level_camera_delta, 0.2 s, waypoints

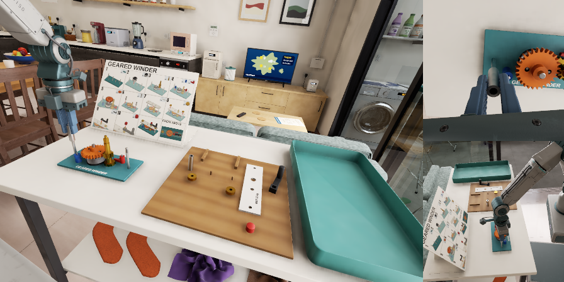R -407 298 575, 0 100 0, 100 0 -6, 15. Camera 406, 4 46 89, 100 -10 0

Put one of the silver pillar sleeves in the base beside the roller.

R500505500500500500493
